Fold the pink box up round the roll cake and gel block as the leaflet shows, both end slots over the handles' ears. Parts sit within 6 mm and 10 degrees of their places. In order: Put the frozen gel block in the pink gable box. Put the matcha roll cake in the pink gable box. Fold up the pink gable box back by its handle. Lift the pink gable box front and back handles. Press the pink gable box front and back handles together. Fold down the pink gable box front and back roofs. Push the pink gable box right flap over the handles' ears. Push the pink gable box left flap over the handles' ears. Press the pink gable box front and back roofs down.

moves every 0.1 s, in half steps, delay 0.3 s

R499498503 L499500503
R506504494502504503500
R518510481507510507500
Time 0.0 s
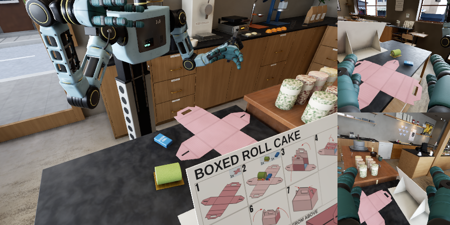C536 R475511370598507484486479403112t519434631i519566631m481566631r481434631e412581397 L562571448453507412412492546112t519566631i519434631m481434631r481566631e532602536

R539524457514520514500
R559536434522528522500
R575546414527536530500
R584550403531542532500e479426458
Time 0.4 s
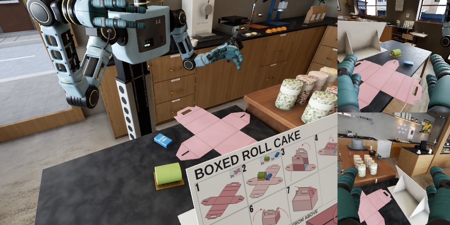C536 R477513366597511480482482403112t519434631i519566631m481566631r481434631e411580396 L562571448453507412412492546112t519566631i519434631m481434631r481566631e532602536

R588554398532546534500e494410451
R588556393533548535500e523410448 L499498503
R588558391532548537500e559416448
R587558389532548537500e596426453
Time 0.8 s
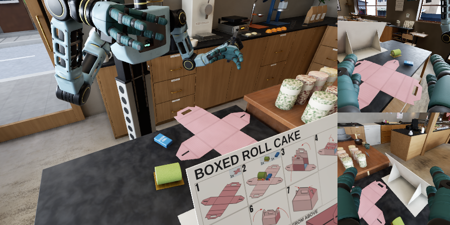C536 R490521351588532465465494406112t519434631i519566631m481566631r481434631e408569390 L562571448453507412412492546112t519566631i519434631m481434631r481566631e532602536

R590558390532548537500e629436462
R593554390531548535500e646434474
R593552397531546535500e659426490
R588548405528544534500
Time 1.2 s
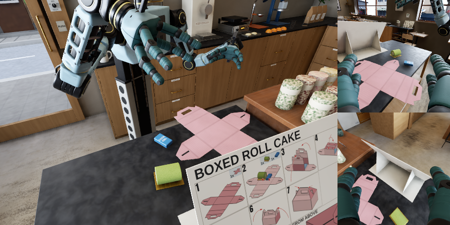C536 R504532333569556454443502418112t519434631i519566631m481566631r481434631e421557382 L562571448453507412412492546112t519566631i519434631m481434631r481566631e532602536

R574538424522536529500
R554528444516528523500
R533516466507518514500
hold
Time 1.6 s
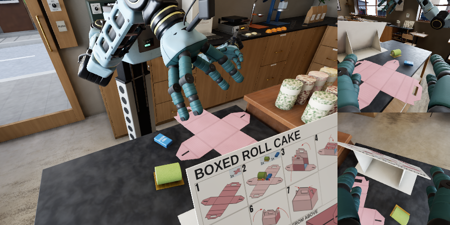C536 R519541316545575453426503433112t519434631i519566631m481566631r481434631e445544381 L562571448453507412412492546112t519566631i519434631m481434631r481566631e532602536

R504502495499506503500
hold
hold
hold
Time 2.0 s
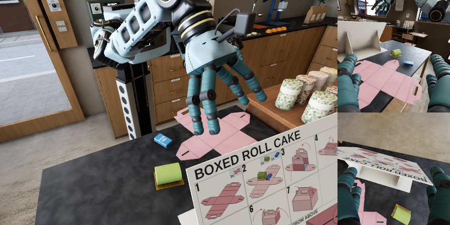C536 R522543311537580453421500439112t519434631i519566631m481566631r481434631e454536384 L562571448453507412412492546112t519566631i519434631m481434631r481566631e532602536

B500500499
B500502490
B499504475
B498507458
B497509445
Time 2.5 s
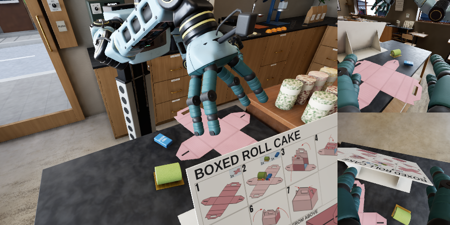C536 R521543310536580452420500441112t519434631i519566631m481566631r481434631e453536384 L561571447452507412412492547112t519566631i519434631m481434631r481566631e533602535

B497511436
B497512432
B497512432
R502498503 B498511437
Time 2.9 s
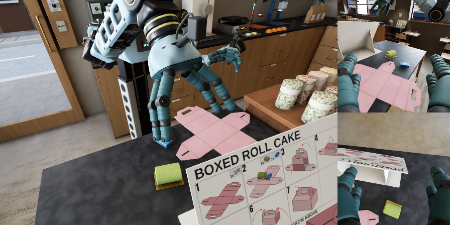C536 R497543306529580447413500451112t519434631i519566631m481566631r481434631e437536389 L555571437441507419419492558112t519566631i519434631m481434631r481566631e538602527

B498509447
B498506460
B499504476
hold
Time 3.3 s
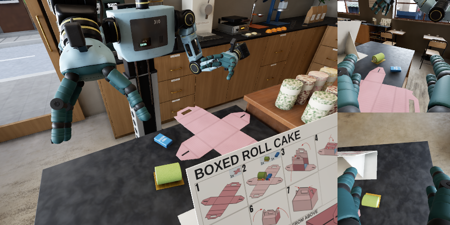C536 R461543306519580443405500469112t519434631i519566631m481566631r481434631e419536399 L543571423427507432432492573112t519566631i519434631m481434631r481566631e544602515

hold
hold
hold
hold
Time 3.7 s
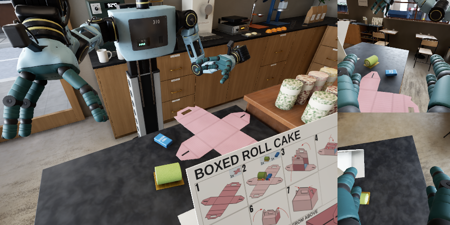C536 R450543308515580442403500475112t519434631i519566631m481566631r481434631e415536402 L538571419423507437436492577112t519566631i519434631m481434631r481566631e545602512

L482508491506498494500t500497500i500504500m500504500r500496500
L462518475512496485500t500488500i500512500m500512500r500488500
L433534453521494474500t500488500i500512500m500512500r500488500
L410546437527492465500t500498501i500504501m500504501r500496501e504492466
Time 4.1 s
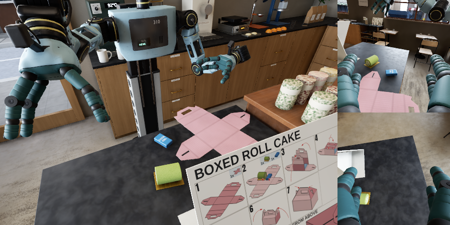C536 R450543308515580442403500475112t519434631i519566631m481566631r481434631e415536401 L538571419423507437436492577112t519566631i519434631m481434631r481566631e545602512

L390554425533490459500t500493501i500513502m500513502r500487502e501490447
L381558419535490455500t500498500i500503500m500503500r500497500e496486428
L377560416537488454500t500491500i500512501m500512501r500488501e491478410
L376562415537488451500t500487500i500518500m500518500r500482500e479470396
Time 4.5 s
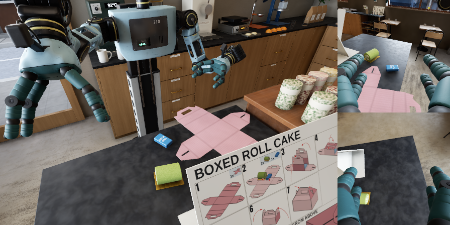C536 R450543308515580442403500475112t519434631i519566631m481566631r481434631e415536401 L528577411427525436433492574096t519557632i519444632m481444632r481556632e545601507

L376564415537488451500t500500499i500500499m500500499r500500499e465462386
L378568415534488453500t500506499i500491498m500491498r500509498e451456384
L391576424528490462500e444460402
L410584433521492469500e446466426
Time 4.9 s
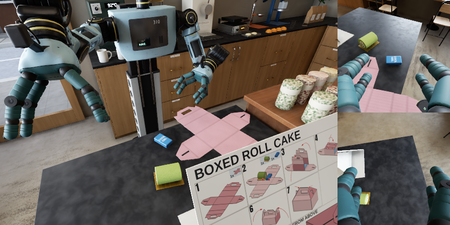C536 R450543307515580442403500475112t519434631i519566631m481566631r481434631e415536401 L506589395443558442427495568068t519544632i519460633m481460633r481540633e543597492

L436578451e456480455
L460564469
L480540484502498496500
L491520494
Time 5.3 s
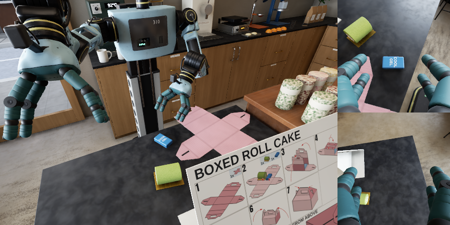C536 R450543307515580442403500475112t519434631i519566631m481566631r481434631e415536401 L492601384456574449424499565088t519553631i519448631m481448631r481552631e534592479

hold
hold
hold
hold
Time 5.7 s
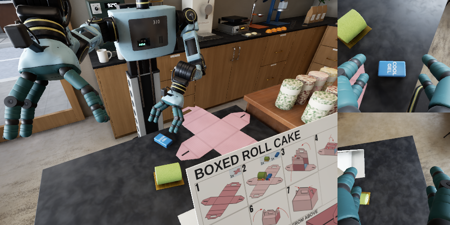C536 R450543307515580442403500475112t519434631i519566631m481566631r481434631e415536401 L488608381458576450423500564089t519553631i519448631m481448631r481552631e532591478

hold
hold
L501498504
L502496506
hold
L502498503
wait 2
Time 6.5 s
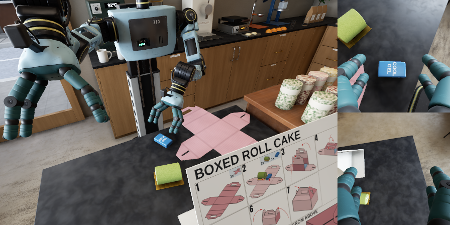C536 R450543307515580442403500475112t519434631i519566631m481566631r481434631e415536401 L488608381459576450423500564089t519553631i519448631m481448631r481552631e532591478

hold
L498516497
L493534490
L488554482498502501500
L484562479
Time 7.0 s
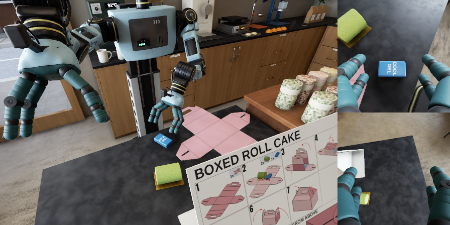C536 R450543307515580442403500475112t519434631i519566631m481566631r481434631e415536401 L488608381459576450423500564089t519553631i519448631m481448631r481552631e532591478

L485560481
L489550483e499492488
L494534492e505490489
L498518497e506492494
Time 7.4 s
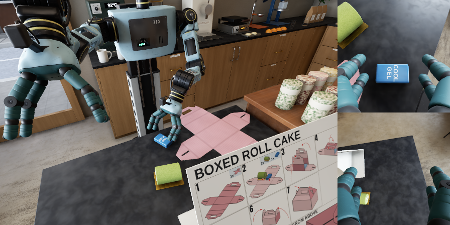C536 R450543307515580442403500475112t519434631i519566631m481566631r481434631e415536401 L486618377458576450424500565089t519553631i519448631m481448631r481552631e530591477

hold
hold
hold
R513512516t500505500i500495500m500495500r500505500 Lt500495500i500506500m500506500r500494500
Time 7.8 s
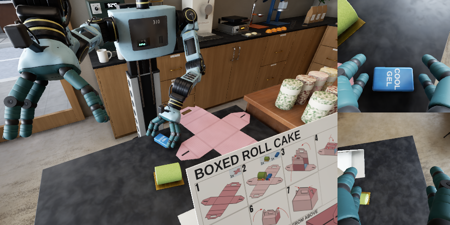C536 R450543307515580442403500475112t519434631i519566631m481566631r481434631e415536401 L485622376458576450424500564089t519553631i519448631m481448631r481552631e531590476

R527528530 Lt500489500i500512500m500512500r500488500
R548554550497502499500t500505500r500505500 Lt500489500i500512500m500512500r500488500
R563574566t500504500i500496500m500496500r500504500 Lt500498500i500501500m500501500r500499500
R575592577497502499500t500504500i500496500m500496500r500504500 Lt500496500i500508500m500508500r500492500
R583600584496502498500i500496501m500496501r500503501 L502494503t500490499i500516499m500517499r500483499
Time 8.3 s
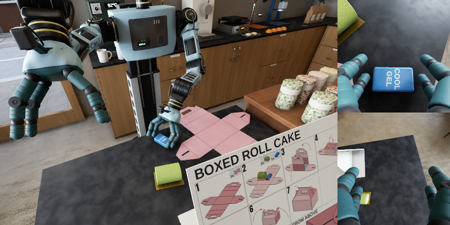C536 R452546310515580441403500475107t519439631i519562631m481562631r481438631e413541402 L485622376458576450424500564074t519545631i519455631m481455631r481545631e531590476

R588604588496502498500t500507501i500488502m500488502r500512502e488574518 L502476503t500483498i500526496m500526496r500474496
R589604590496502498500t500502501i500497501m500497501r500503501e495566518 L502450503t500486498i500521496m500525496r500475496
R589604590497502499500t500507501i500490501m500490501r500510501e501552516 L505416504t500505501i500491501m500503500r500497500
R589606590497502499500t500497499i500504498m500504498r500496498e506544516 L513390506500502500500
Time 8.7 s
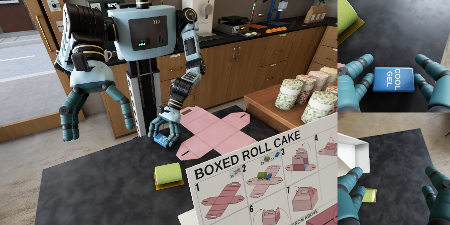C536 R464560321514578439403500477098t519443631i519557632m481557632r481443632e409555404 L485622376458576450424500564054t519537631i519466631m481459631r481541631e531590476

R588606588e512536514 L553396518500506500500t500509501i500484502m500504500r500496500
R585610580499502498500e516526509 L595418530500510500500
R574614557499500498500e518514505 L631450542500512500500m500506500r500494500
R558614526499500498500e522514504 L651472546500514500500m500507499r500493499
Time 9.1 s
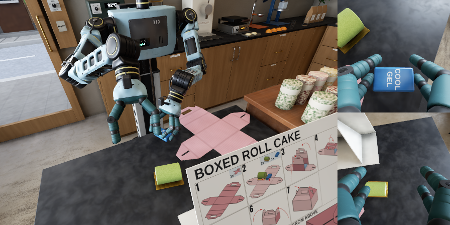C536 R479579336513576437402499479092t519445632i519553632m481553632r481447632e409563407 L487607376457576450424500565056t519537631i519465631m481459631r481541631e534587474

R537596502499500498500i500501500m500501500r500499500e522512504 L658486549500514500500
R519570489e518506502 L659494550500516500500m500508499r500492499
R507540488 L660496552500516500500
L661496551500516500500m500509500r500491500e569482538
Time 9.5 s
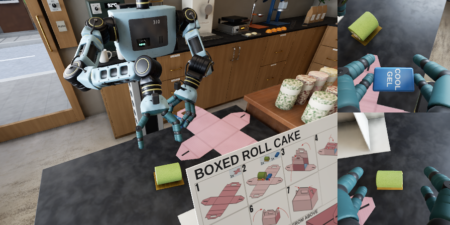C536 R490597342513576436402500479096t519444631i519556631m481556631r481444631e413566408 L509600383454575453429500570060t519538631i519462631m481459631r481541631e547588479

L661498551502516499500e565478533
L656504547502514499500m500510500r500490500e557476527
L634528538500512500500
L603554525500510500500m500511499r500489499
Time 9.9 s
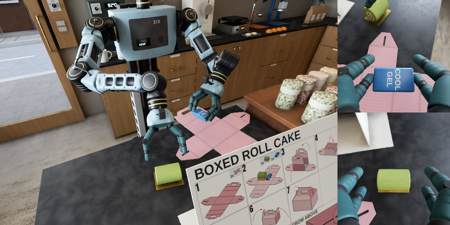C536 R491602341514575436402500479097t519443631i519557631m481557631r481443631e414566408 L531600390451575456434500575060t519538631i519462631m481459631r481541631e558586486

L558564512r500488499
L523558502m500512499
L502538499r500487499
L496520498m500513499
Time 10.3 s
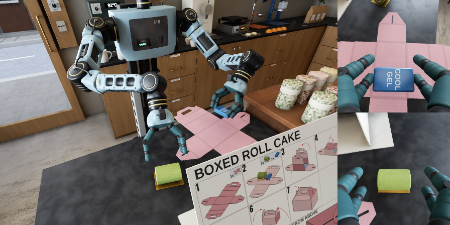C536 R491602341514575436402500479097t519443631i519557631m481557631r481443631e414566408 L552605395448575460439500580060t519538631i519462631m481459631r481541631e564584490

hold
Lm500514499r500486499
hold
Lm500515499r500485499
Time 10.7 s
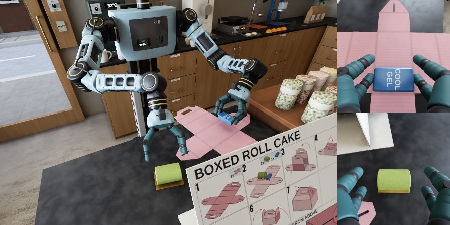C536 R491602341514575436402500479097t519443631i519557631m481557631r481443631e414566408 L553612395447575461440500580060t519538631i519462631m481459631r481541631e563584490

hold
Lm500516499r500484499
R498496504 L497498502
Lm500517499r500483499
L497498502
Lm500518498r500482498
hold
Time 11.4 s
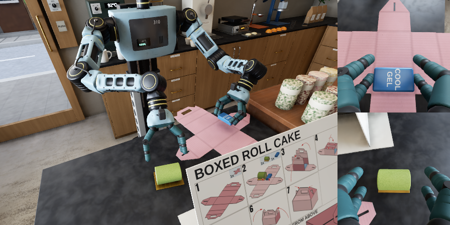C536 R491602341514575436402500479097t519443631i519557631m481557631r481443631e413566408 L553612395448575461440500580060t519538631i519462631m481459631r481540631e563584490

Lm500519498r500481498
hold
R499508498 L498506501
R501526487 L499520503500502500500m500520498r500480498
R503546479500502500500e520502501 L499534503m500520497r500480497
R504558471e528496498 L501544502m500521497r500479497
R505560468e531496499 L501546502
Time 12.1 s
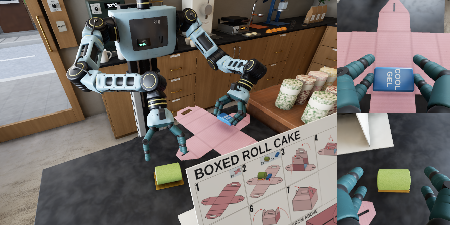C536 R491603340514575436402500479097t519443631i519557631m481557631r481443631e414566408 L553612395448575461440500580060t519538631i519462631m481460631r481540631e563584490

R503556469 L499540503m500522497
R502542477 L499528503r500478497
R499524488
Lm500523496r500477496
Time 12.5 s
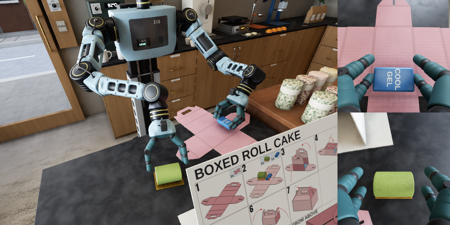C536 R492612336513576436402500480097t519443631i519557631m481557631r481443631e418566408 L553619395447575461441500580060t519538631i519462631m481460631r481540631e562585490

hold
R498500501500502500500
Lm500524496r500476496
hold
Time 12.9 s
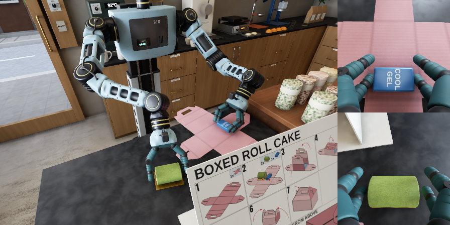C536 R492616333513576436402500480097t519443631i519557631m481557631r481443631e419567408 L553622395447575461441500580060t519538631i519462631m481460631r481540631e562586490

Lm500502500r500498500
Lt500504501i500496501m500498501r500502501
Lt500513502i500487502m500489502r500511502
Lt500522501i500482502m500481501r500519501
